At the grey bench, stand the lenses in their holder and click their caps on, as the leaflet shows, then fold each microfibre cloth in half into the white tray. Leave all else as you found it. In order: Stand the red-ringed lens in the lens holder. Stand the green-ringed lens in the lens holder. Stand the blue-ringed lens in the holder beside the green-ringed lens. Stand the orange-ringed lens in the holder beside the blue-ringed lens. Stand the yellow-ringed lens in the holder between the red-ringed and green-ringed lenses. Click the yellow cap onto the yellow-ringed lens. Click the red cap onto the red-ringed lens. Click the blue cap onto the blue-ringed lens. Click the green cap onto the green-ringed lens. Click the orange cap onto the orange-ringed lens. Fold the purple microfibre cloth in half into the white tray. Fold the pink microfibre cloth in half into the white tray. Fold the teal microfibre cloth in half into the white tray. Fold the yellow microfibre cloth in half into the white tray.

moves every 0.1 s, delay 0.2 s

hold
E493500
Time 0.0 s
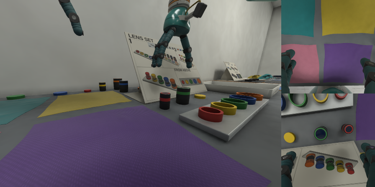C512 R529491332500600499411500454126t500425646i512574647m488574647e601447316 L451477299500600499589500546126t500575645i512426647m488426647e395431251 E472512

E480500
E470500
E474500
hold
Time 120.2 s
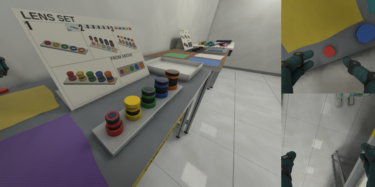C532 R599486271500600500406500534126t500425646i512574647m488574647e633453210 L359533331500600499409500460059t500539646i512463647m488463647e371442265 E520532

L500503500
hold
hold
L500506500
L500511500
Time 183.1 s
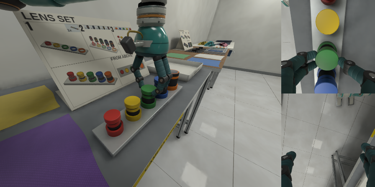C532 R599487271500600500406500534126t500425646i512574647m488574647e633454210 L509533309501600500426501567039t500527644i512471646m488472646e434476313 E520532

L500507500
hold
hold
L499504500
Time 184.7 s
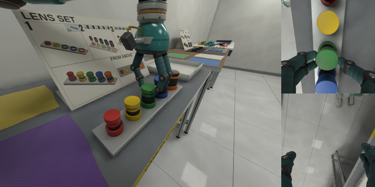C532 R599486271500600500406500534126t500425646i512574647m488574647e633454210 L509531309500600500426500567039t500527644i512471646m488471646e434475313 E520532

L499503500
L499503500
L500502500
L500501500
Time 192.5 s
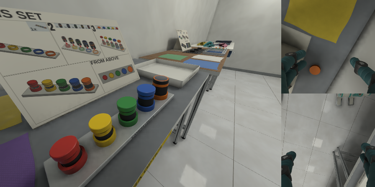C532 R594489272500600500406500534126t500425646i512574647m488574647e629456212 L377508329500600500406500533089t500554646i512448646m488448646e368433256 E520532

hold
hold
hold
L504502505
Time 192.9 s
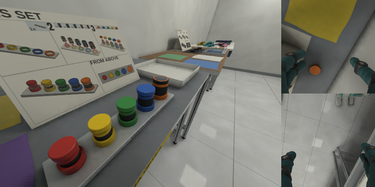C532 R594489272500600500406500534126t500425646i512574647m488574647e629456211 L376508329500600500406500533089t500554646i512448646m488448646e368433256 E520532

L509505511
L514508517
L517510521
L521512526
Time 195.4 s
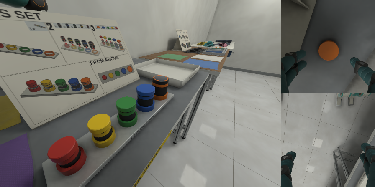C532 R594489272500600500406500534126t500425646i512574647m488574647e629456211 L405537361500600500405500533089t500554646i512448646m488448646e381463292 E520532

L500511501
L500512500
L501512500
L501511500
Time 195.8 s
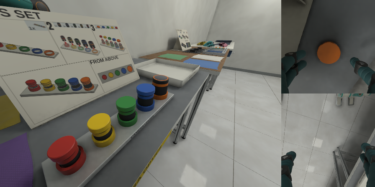C532 R594488272500600500406500534126t500425646i512574647m488574647e629456211 L405542361500600500405500532089t500554646i512448646m488448646e382464293 E520532

L500511500
L499510500
L500507500
L500504500
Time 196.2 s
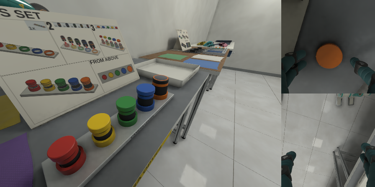C532 R594488272500600500406500534126t500425646i512574647m488574647e629456211 L405548361500600500405500533089t500554646i512448646m488448646e383467294 E520532

L500503500
L500503500
hold
L500501500
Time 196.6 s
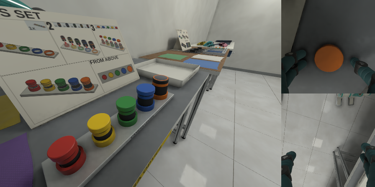C532 R594488272500600500406500534126t500425646i512574647m488574647e629456211 L405550361500600500405500532089t500554646i512448646m488448646e383468294 E520532

hold
Lm500499500
Lt500494500i500505500m500504500
Lt500493500m500505500
Lt500495500i500506500m500505500
Li500506500m500506500
Li500506500m500506500
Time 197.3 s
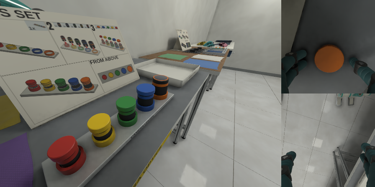C532 R594488272500600500406500534126t500425646i512574647m488574647e629456211 L405550361500600500405500532084t500550646i512450646m488450646e383468294 E520532

Lt500498500i500506500
Lt500497500i500506501m500506501
Lt500497500i500506501
Lt500497500m500505500
Lt500497500i500505500m500505500
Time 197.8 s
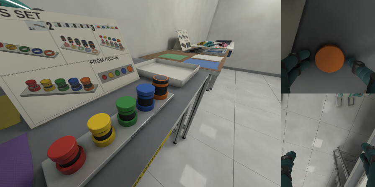C532 R594488272500600500406500534126t500425646i512574647m488574647e629456211 L405550361500600500405501533074t500546646i512456647m488456647e383468294 E520532

Lt500496500m500505500
Lt500496500m500505500
Lt500495500i500505500m500505500
Lt500495500i500505500
Lt500495500i500505500m500505500
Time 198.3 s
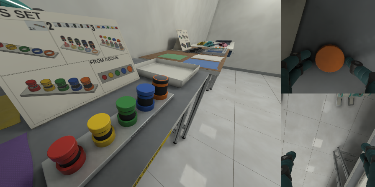C532 R594488272500600500406500534126t500425646i512574647m488574647e629456211 L405550361501600499405501533067t500542646i512458647m488460647e383468294 E520532

Lt500495500i500505500m500505500
Lt500495500i500505500m500505500
Lt500495500i500505500m500505500
Lt500495500i500505500m500505500
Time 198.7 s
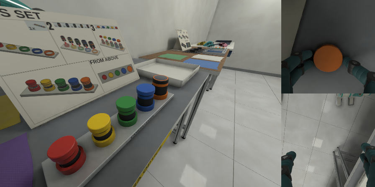C532 R594488272500600500406500534126t500425646i512574647m488574647e629456211 L405550361501600500405501533059t500537646i512461647m488463647e383468294 E520532

Lt500500499i500505500m500501500
Lt500497499i500502499m500502499
Lt500493498i500504499m500505499
Lt500490498i500506499m500507499
Li500507499
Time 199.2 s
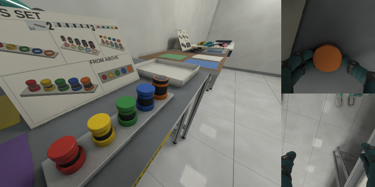C532 R594488272500600500406500534126t500425646i512574647m488574647e629456211 L405550361500600500405501533054t500535645i512463646m488464646e383468294 E520532

Lm500508499
Lt500493499
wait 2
L499498500
L499496500
L500494501
L500493500
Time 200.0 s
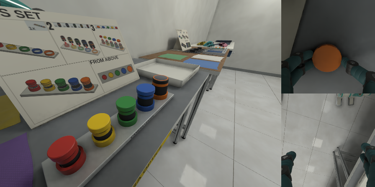C532 R594488272500600500406500534126t500425646i512574647m488574647e629456211 L405549361500600500405500532053t500534645i512463646m488465646e383467294 E520532

L500492500
L500491500
L500488500
L499486500
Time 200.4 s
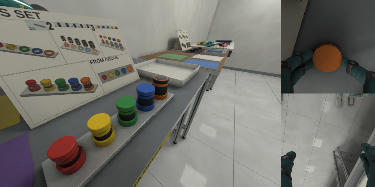C532 R594488272500600500406500534126t500425646i512574647m488574647e629456211 L405547361500600500405500533053t500534645i512463646m488465646e382466293 E520532

L499485499
L500486499
L500491500
hold
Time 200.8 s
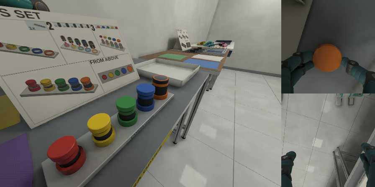C532 R594488272500600500406500534126t500425646i512574647m488574647e629456211 L405541361500600500405500532053t500534645i512463646m488465646e382464292 E520532

L500500500
hold
L500499500
L499493500501500500500
L498484499
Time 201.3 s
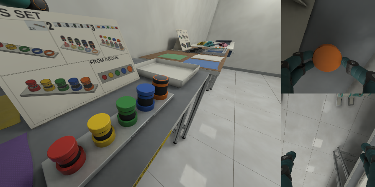C532 R594488272500600500406500534126t500425646i512574647m488574647e629456211 L405538361500600500405500532053t500534645i512463646m488465646e381463292 E520532

L498475498501501501500
L498467499502501501500
L498461499503501501500
L497458498503501501500
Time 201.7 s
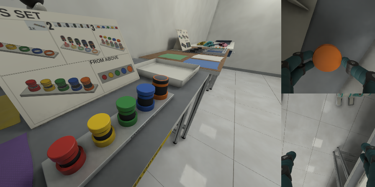C532 R594488272500600500406500534126t500425646i512574647m488574647e629456211 L404528361499600502406498533053t500534645i512463646m488465646e379458290 E520532

L497456498502501501500
L498456497502502501500
L499455497503502501500
L500456497504501501500
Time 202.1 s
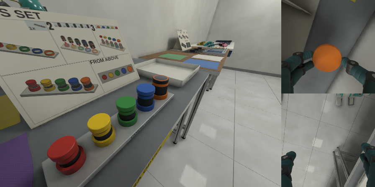C532 R594488272500600500406500534126t500425646i512574647m488574647e629456211 L403511360498600506406496535053t500534645i512463646m488465646e378453287 E520532

L502456497505501501500
L503456496505502502500
L503456495506502502500
L504457495506501502500
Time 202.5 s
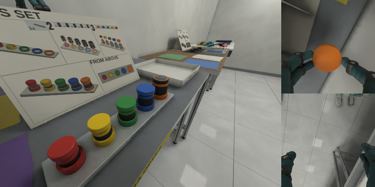C532 R594488272500600500406500534126t500425646i512574647m488574647e629456211 L403489359496599514408491537053t500534645i512463646m488465646e377446283 E520532

L508457494506501502500
L512460492506502502500e503490500
L521467489505503501500e503491500
L529475485503504500500
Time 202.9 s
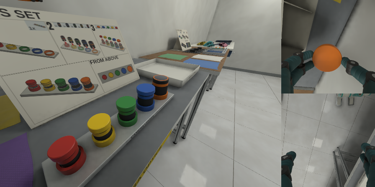C532 R594488272500600500406500534126t500425646i512574647m488574647e629456211 L406472357494597523409485538053t500534645i512463646m488465646e377443282 E520532

L536486484501504500500
L539494483500504499500
L541498482500504498500
L541500482500504498500
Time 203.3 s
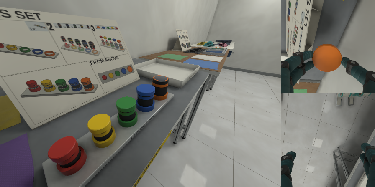C532 R594489272500600500406500534126t500425646i512574647m488574647e629456211 L420463350495596527411483542053t500534645i512463646m488465646e379441284 E520532

L541501482500504498500
L541501483499504498500
L540503483499504498500
L540507484500504498500e515499513
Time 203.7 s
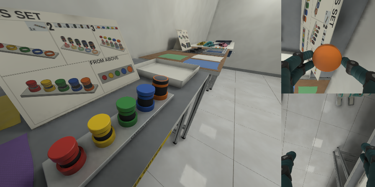C532 R594489272500600500406500534126t500425646i512574647m488574647e629456211 L440463341499596528413486548053t500534645i512463646m488465646e384441290 E520532

L540511486498503499500e518499515
L540515488496503500500e521497517
L539518490496504500500e521500516
L537521491496504499500e521504516
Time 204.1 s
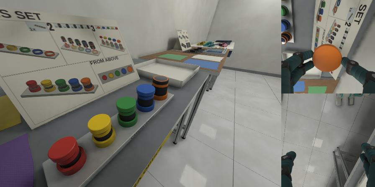C532 R594489272500600500406500534126t500425646i512574647m488574647e629456211 L456466336502597526415488552053t500534645i512463646m488465646e390441295 E520532

L536522492495503499500
L537524492495503500500
L537524492495503500500
L537524492496503499500
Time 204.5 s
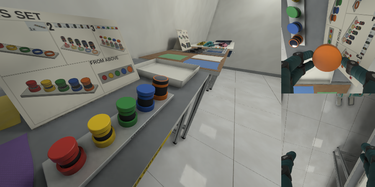C532 R594489272500600500406500534126t500425646i512574647m488574647e629456211 L474477331503598518419492558053t500534645i512463646m488465646e403443305 E520532

L536524492496503499500
L536524492495504500500
L536525493495504500500
L535526494496503500500
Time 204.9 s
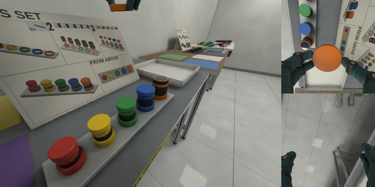C532 R594489272500600500406500534126t500425646i512574647m488574647e629456211 L489487327504599512421496561053t500534645i512463646m488465646e413447310 E520532

L533528495496502501500
L532529496496502501500
L528529497496502502500
L524527498497502502500
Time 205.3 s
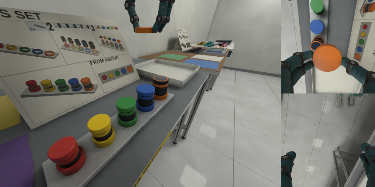C532 R594489272500600500406500534126t500425646i512574647m488574647e629456211 L504499325503600505424499565053t500534645i512463646m488465646e427453314 E520532

L517522499498501501500
L511518499499501500500
L507516499
L505516499
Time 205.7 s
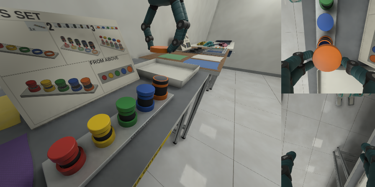C532 R594489272500600500406500534126t500425646i512574647m488574647e629456211 L513510324500600500425500567053t500534645i512463646m488465646e438459316 E520532

L503516500
L501516500
L500515500
L500513500
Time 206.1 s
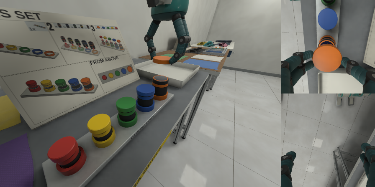C532 R594489272500600500406500534126t500425646i512574647m488574647e629456211 L515517323500600500426500567053t500534645i512463646m488465646e441463316 E520532

L500508500
hold
L500500500
hold
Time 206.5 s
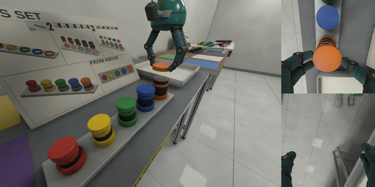C532 R594489272500600500406500534126t500425646i512574647m488574647e629456211 L515522323500600500426500567053t500534645i512463646m488465646e440466316 E520532

L500501500
L500504499
L500508498
L500509498
L500509499
L500510500
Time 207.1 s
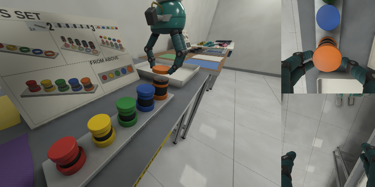C532 R594489272500600500406500534126t500425646i512574647m488574647e629456211 L515524323500600500426500567053t500534645i512463646m488465646e440467316 E520532

L500510501
L500507501
L500505500
L500504500
